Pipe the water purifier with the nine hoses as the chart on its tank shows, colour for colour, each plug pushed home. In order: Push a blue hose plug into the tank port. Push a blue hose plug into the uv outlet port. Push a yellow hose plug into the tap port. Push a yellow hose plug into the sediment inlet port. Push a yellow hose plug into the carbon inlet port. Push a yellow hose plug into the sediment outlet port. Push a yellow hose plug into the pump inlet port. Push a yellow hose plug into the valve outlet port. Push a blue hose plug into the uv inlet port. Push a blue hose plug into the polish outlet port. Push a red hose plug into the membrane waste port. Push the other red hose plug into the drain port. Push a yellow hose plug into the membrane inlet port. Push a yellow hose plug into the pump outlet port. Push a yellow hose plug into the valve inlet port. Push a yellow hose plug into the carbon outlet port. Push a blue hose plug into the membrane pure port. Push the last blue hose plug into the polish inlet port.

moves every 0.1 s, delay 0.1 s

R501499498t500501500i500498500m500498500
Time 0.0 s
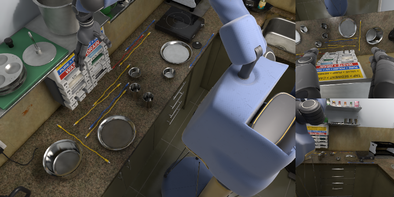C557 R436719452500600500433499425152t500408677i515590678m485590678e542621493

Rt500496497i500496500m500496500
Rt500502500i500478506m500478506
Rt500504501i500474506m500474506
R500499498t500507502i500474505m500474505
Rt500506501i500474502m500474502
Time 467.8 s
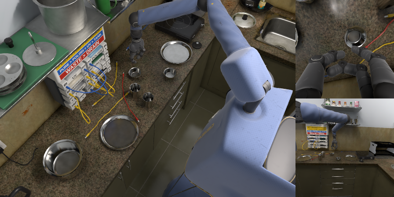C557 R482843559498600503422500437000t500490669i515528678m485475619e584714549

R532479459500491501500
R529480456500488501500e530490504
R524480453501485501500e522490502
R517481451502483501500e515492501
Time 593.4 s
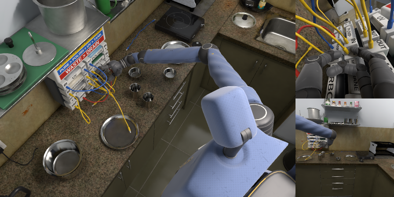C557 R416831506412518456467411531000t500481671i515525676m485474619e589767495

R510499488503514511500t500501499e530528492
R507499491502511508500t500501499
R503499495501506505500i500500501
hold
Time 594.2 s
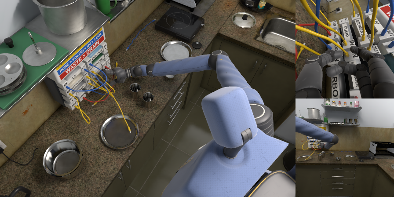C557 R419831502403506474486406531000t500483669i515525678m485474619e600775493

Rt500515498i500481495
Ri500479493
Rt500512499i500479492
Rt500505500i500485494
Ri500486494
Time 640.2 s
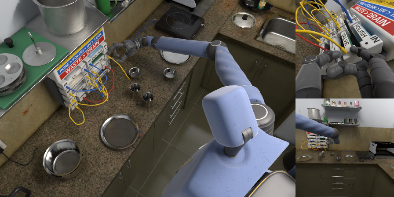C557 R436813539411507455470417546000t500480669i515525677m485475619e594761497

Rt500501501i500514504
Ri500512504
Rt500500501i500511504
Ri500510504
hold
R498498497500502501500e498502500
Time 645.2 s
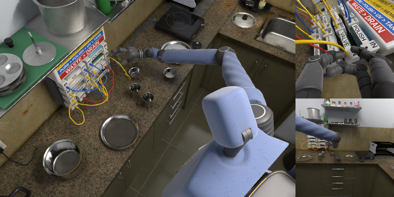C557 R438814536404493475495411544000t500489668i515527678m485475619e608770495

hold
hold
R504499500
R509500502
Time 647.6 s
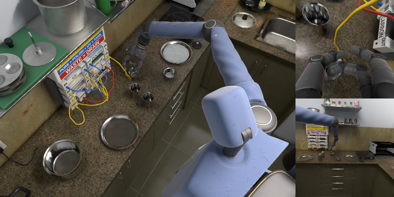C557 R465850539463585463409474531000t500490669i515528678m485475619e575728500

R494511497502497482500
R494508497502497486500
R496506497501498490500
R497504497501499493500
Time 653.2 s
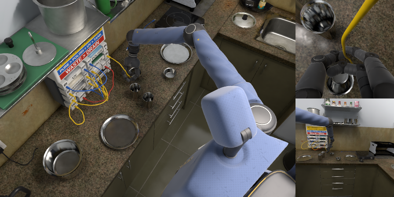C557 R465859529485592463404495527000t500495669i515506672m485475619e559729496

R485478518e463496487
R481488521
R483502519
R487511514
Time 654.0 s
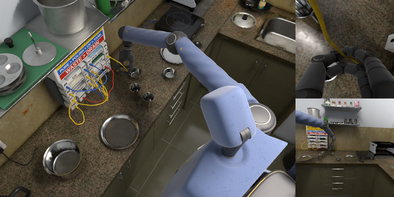C557 R456860541486592463404496527000t500495669i515506672m485475619e536736486

hold
hold
hold
Rt500485501i500519506
Rt500480504i500522507
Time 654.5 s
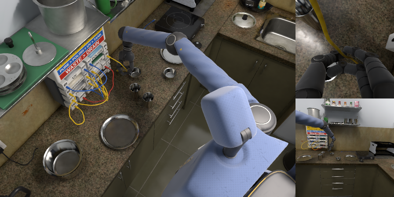C557 R456860541486592463404496527000t500495669i515506672m485475619e536736486

Rt500469510i500521506
Rt500468508i500519503
Rt500470504i500518501
Rt500475499i500517500
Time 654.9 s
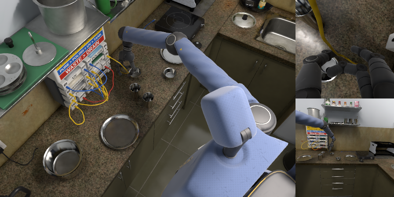C557 R456860541485592463404496527022t500458678i515532680m485475619e536736486

Rt500480497i500517499
Rt500488497i500514498
R501499497t500495498i500509499
Rt500500498
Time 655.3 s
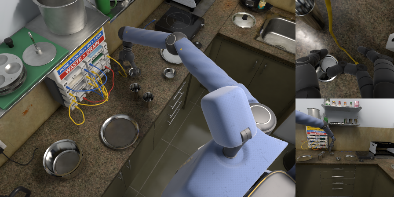C557 R456860541486592463404496527055t500436675i515552678m485475619e536736486

Rt500502499
Rt500502499
Rt500502499
Rt500502499
Rt500502499
hold
Rt500501499
hold
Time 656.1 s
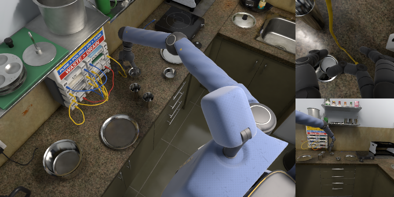C557 R456860541486592463404496527052t500440672i515554678m485475619e536736486

R503497498
R505494499
R509490502
R512486504
R514481506
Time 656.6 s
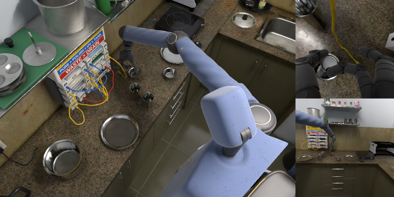C557 R458858542485592463404496527052t500440672i515554678m485475619e539733488

R514477508
R512476510
R508478509
R505482507
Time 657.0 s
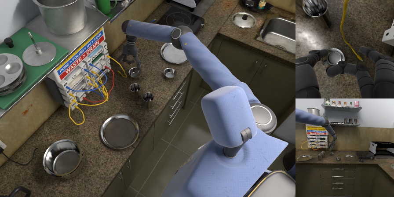C557 R463849547485592464404495527052t500440672i515554678m485475619e542728490

R504486506
R502489504
R502492501
hold
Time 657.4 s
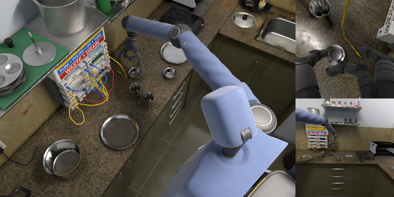C557 R464844550486592463404496527052t500440672i515554678m485475619e540726489

hold
hold
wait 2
Rt500502500i500491500
Rt500518500i500480500
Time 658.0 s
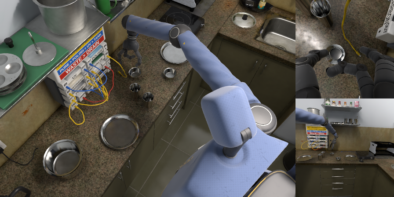C557 R464844550486592463404496527051t500440672i515554678m485475619e540726489

Rt500531500i500481500
Rt500530499i500483500
Rt500530495
Rt500524494
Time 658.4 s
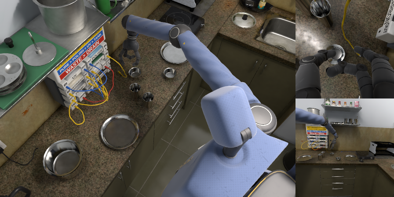C557 R464844550486592463404496527010t500471672i515532679m485475619e540726489

Rt500517494
Rt500508498
Rt500502501
Rt500499503
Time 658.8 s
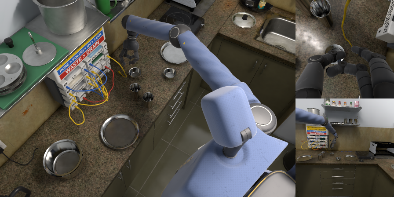C557 R464844550486592463404496527000t500491667i515529678m485475619e540726489

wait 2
R499496500501499500500
R496494503502498501500
R491497505506496502500
R486502505509493503500
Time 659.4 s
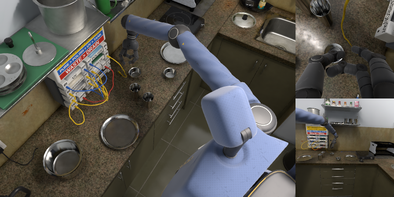C557 R463843552486592465403494525000t500490669i515529678m485475619e538726488

R480509504513489505500
R476516502516486506500
R476522502518486505500e502515500
R477526501518486505500e502521500
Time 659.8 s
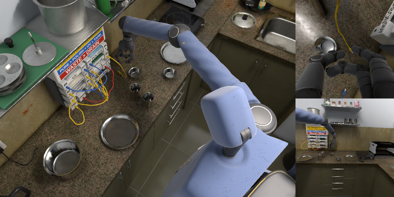C557 R454848555484597480401485506000t500490669i515529678m485475619e539726489

R483530501515489504500
R489529501512492503500
R495528499507495501500e492529493
R498521499504497501500e492528493
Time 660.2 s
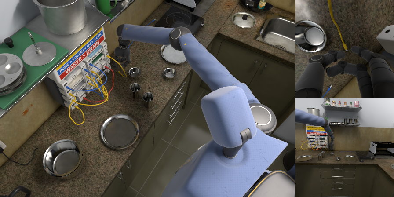C557 R447861557482598496402481488000t500490669i515529678m485475619e540733489

R501515499
R502509499
R502504498501500500500
hold
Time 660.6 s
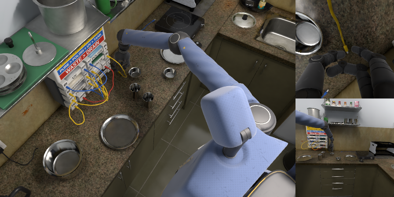C557 R447867557481598498403481486000t500490669i515529678m485475619e540738488

R500497498
hold
hold
hold
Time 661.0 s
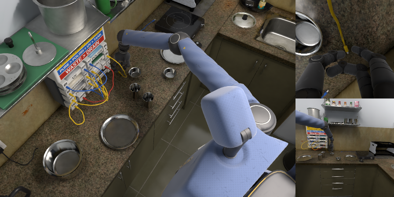C557 R447867557481598498403481486000t500490669i515529678m485475619e540738488

R499503498
R498508498
R498513497
R499514498
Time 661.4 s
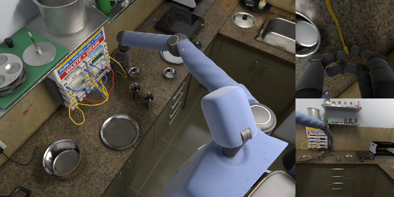C557 R446871557481598498403481486000t500490669i515529678m485475619e537741486

R500511497
R501506498500500500500
hold
hold
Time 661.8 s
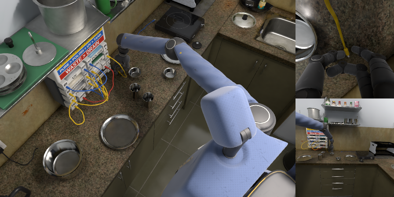C557 R446875557481598498403481486000t500490669i515529678m485475619e535744485

hold
Ri500484498
Ri500483497
Ri500483497
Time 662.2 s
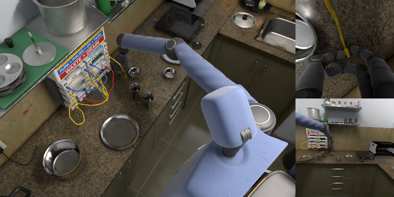C557 R446875557481598498403481486000t500490669i515518677m485475619e535744485

Ri500485496
Rt500503496i500483495
Rt500502496i500483494
Rt500502496
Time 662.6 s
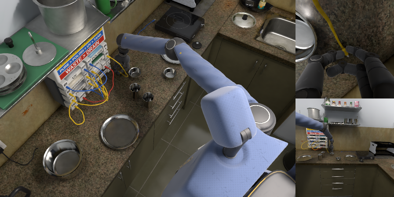C557 R446875557481598498403481486000t500487669i515510677m485475619e535744485

Rt500505495
Rt500510494i500487494
Rt500515492
hold
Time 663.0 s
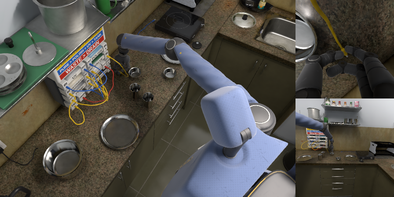C557 R446875557481598498403481486000t500487667i515509676m485475619e535744485

hold
Rt500506501
R501495497t500510499
R501490497t500513496
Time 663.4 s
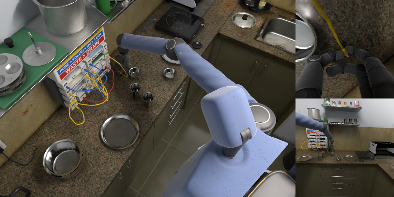C557 R446874557481598498403481486000t500489670i515511677m485475619e536744485

R502483495499500501500t500516491
R505474490498499502500t500513493
R512470484496498505500t500509494e533477520
R520473476494497508500e551477524
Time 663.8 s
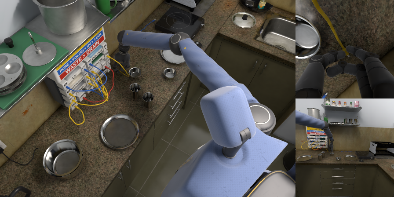C557 R447865554478597495404478485000t500491669i515512678m485475619e546735491

R525476471492497510500e561484523
R527480466490497512500
R528486463489496513500
R524486463488495516500
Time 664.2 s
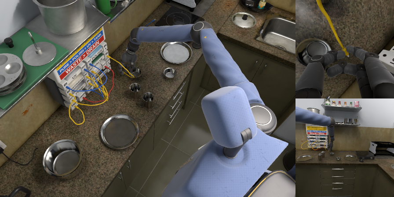C557 R458857540463592483409461485000t500490669i515512678m485475619e576730501

R518484462486494519500
R504482469484494522500e545525502
R487481479484494523500
R473484492486495521500
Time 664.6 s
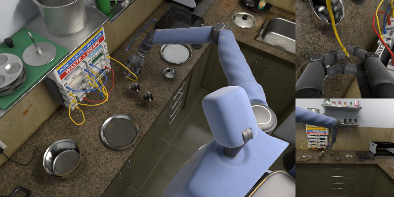C557 R459849528442573464426434488000t500490669i515512678m485475619e596737502

R466489503490496516500
R466493509494498511500
R471495510497499506500
R480496509
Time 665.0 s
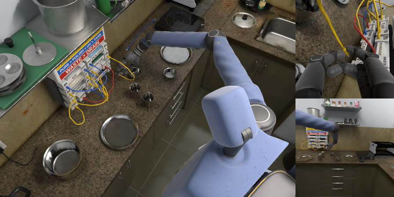C557 R446846531433558454437422493000t500490669i515512678m485475619e586746500

R487497505499500501500
R494499502
R498499500
hold
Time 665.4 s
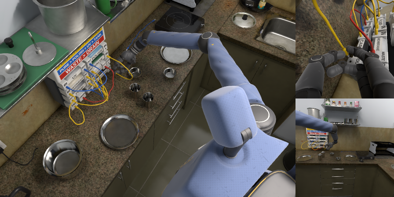C557 R442846533432557454438422494000t500490669i515512678m485475619e581747499

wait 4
R500498499
hold
hold
R499498499
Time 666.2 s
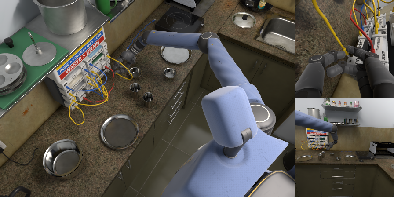C557 R442846533432557454438422494000t500490669i515512678m485475619e581747499

R498498501501501501500
R496498504501502501500
R494498506501503501500
R492498507501503502500
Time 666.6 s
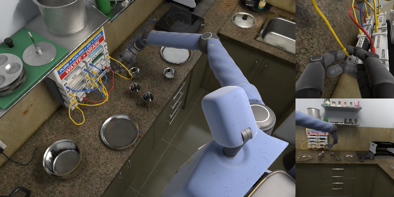C557 R440846536431557456439421494000t500490669i515512678m485475619e580748499

R493499504
R495499501
R496499498
R498500499
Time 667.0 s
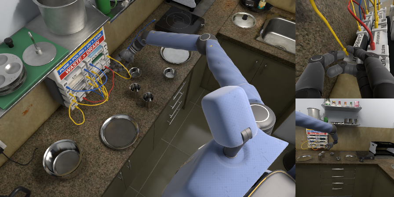C557 R438846537429556457440420495000t500490669i515512678m485475619e578750498

R498499499
R499499500
R499498499
hold
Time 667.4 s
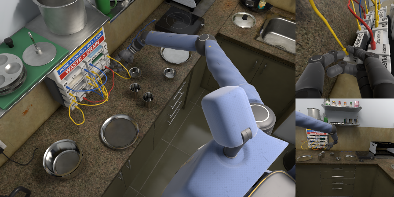C557 R437847538429556457440420495000t500490669i515512678m485475619e577750498

hold
hold
R499498500501501500500
R497498501501501501500
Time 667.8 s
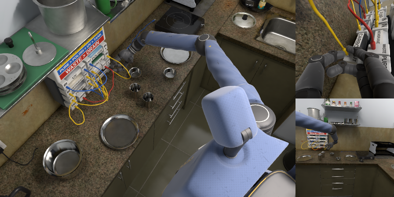C557 R437847538429556458440420495000t500490669i515512677m485475619e577750498

R496498501502502502500
R495498501502503503500
R495498502
R494498503
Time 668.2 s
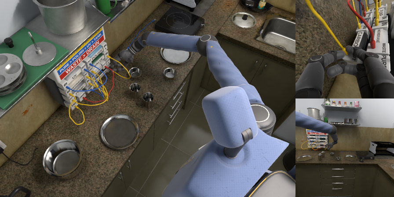C557 R436847538426555460442419495000t500489669i515511677m485475619e579752498

R494498502
hold
hold
hold
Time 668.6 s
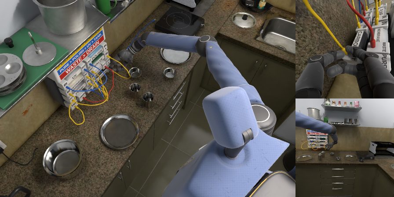C557 R436847539427555460442419495000t500489669i515510677m485475619e578752498

hold
Rt500486503i500512499
R496497501t500485500i500510498
Rt500486499i500510498
Rt500497498i500513501
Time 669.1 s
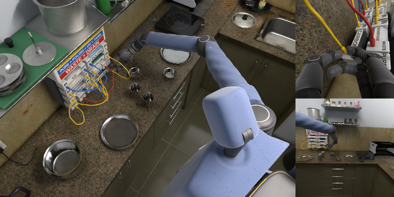C557 R435847539426555460442419495000t500477670i515517675m485475619e577752498

Rt500505500i500518505
Rt500507501i500519505
Ri500517504
Rt500502501i500515504
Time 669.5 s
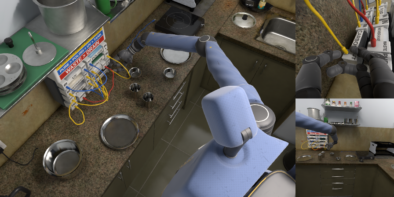C557 R435847539426555461443418494000t500481669i515526677m485475619e578752498

Ri500511504
Ri500508504
Ri500506503
Ri500505502
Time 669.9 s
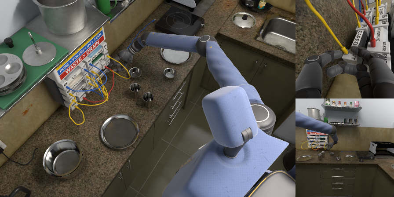C557 R435847539426555461443418494000t500481670i515525679m485475619e578752498

R498498499500501500500i500504500
R501500496502504503500i500504499
R506501493504508507500i500504498
R512502489505511512500e555526499
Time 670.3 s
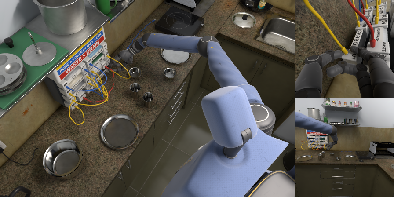C557 R436847538422552466446416495000t500482670i515527678m485475619e586755498

R514500487505513515500t500501500i500498500
R513499488504511514500
R509499492503508511500t500501499i500497501
R503499495
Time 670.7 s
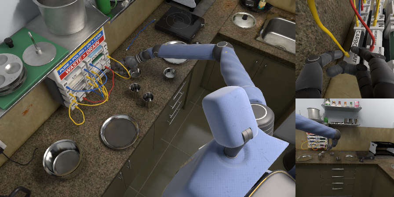C557 R440847535410539481461408496000t500482670i515526678m485475619e606765496

hold
R499497499500501501500
hold
hold
